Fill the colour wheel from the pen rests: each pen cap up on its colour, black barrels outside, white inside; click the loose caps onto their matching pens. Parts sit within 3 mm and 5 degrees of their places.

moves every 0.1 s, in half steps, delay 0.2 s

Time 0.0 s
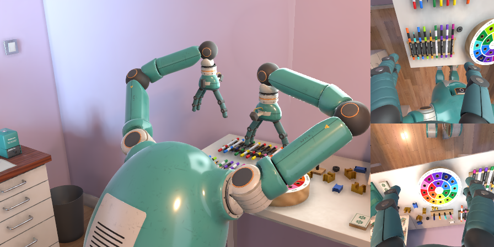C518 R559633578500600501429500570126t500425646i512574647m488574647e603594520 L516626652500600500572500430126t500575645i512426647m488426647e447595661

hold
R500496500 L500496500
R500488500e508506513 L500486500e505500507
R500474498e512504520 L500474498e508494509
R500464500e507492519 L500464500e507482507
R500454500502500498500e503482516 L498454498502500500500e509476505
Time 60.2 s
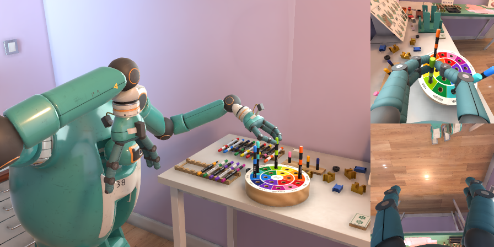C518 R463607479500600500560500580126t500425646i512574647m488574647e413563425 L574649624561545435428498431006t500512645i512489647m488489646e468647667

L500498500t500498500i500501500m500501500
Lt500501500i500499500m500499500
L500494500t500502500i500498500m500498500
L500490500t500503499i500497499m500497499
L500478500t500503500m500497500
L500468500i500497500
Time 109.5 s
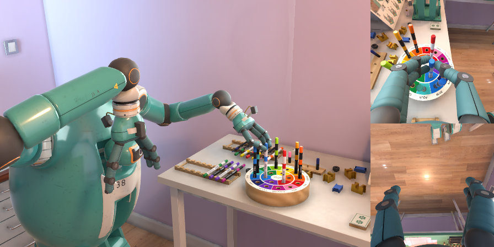C518 R463607479500600500560500580126t500425646i512574647m488574647e414563425 L561648605557567452437498422006t500512645i512489646m488488646e472633675

L500500500502500502500
hold
hold
L500498500t500496499i500502500m500504499
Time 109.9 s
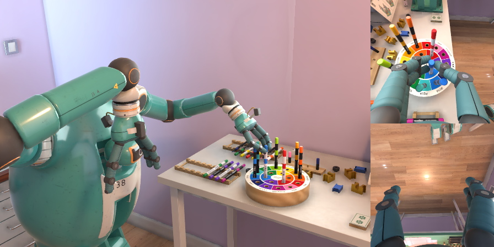C518 R463607479500600500560500580126t500425646i512574647m488574647e414563425 L561649605555570454437498422005t500511645i512490646m488488646e474632675

L500496500t500499500i500501500m500501500
L500494500t500501500i500499500m500499500
L500490500t500502500i500498500m500498500
L500478500t500503500i500496500m500497500
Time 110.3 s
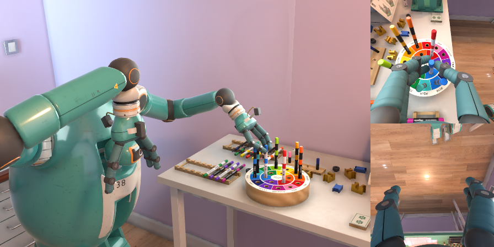C518 R463607479500600500560500580126t500425646i512574647m488574647e414563425 L562649605555570454437498422007t500512646i512489646m488487647e474631676

L500466500t500503500m500497500
L498456502498500502500t500503500m500498500
L495452507497496505500
L486464523492488512500t500502500i500499500
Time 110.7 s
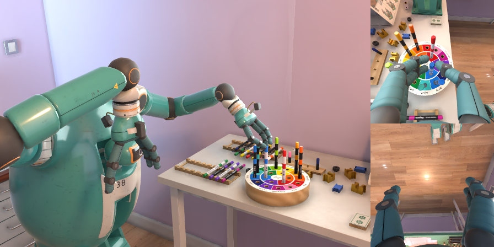C518 R463607479500600500560500580126t500425646i512574647m488574647e414563425 L561642605555570454437498422013t500515646i512486646m488484647e476628676

L477478541486480523500i500499500
L463496567478466536500i500499500
L453510590472452548500
L448538598473448552500
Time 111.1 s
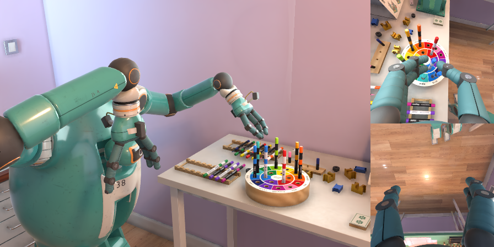C518 R463607479500600500560500580126t500425646i512574647m488574647e414563425 L556636614550574455452480414016t500517646i512485646m488484647e472627678

L450564594476448551500
L451578592478446549500
L451578590480446548500
L451578590484446548500
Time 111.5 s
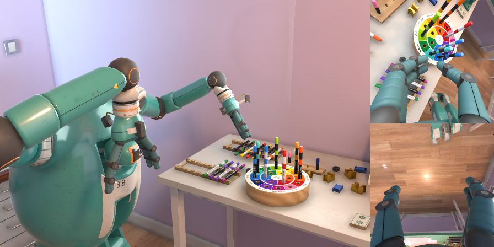C518 R463607479500600500560500580126t500425646i512574647m488574647e414563425 L545648635538582458501454411016t500517646i512484646m488484647e458631681

L451578590486444545500
L451578590490442544500
L454576585491446542500
L466564563495460531500
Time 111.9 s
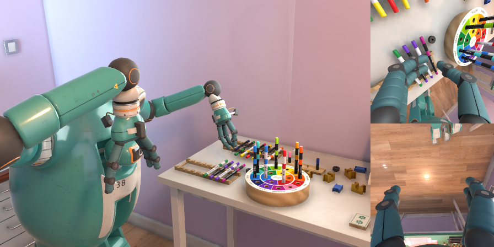C518 R463607479500600500560500580126t500425646i512574647m488574647e414563425 L534665655526589461552454428016t500517646i512484646m488484647e447633681

L480548536497476519500
L491534516499488508500
L497526507501494504500
L500514502
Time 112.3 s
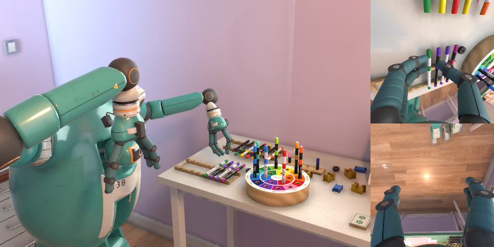C518 R463607479500600500560500580126t500425646i512574647m488574647e414563425 L529677664519591463573462443016t500517646i512484646m488484647e444634680

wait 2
L500500500
L500502500
L503512495
L505520493
